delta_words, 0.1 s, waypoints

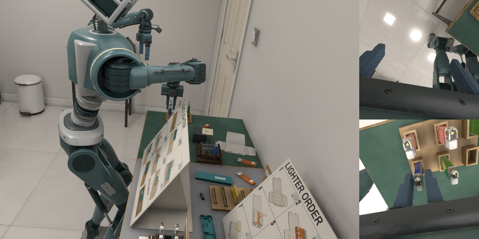R 20 634 1361, 0 100 0, 100 0 0, 20. L -151 427 1565, 0 100 0, 36 0 -93, 110. Base. Camera 708, 5 46 89, 99 -11 0

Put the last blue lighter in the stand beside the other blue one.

R right 0 tipaway 0 close 14 L right 0 B500500500
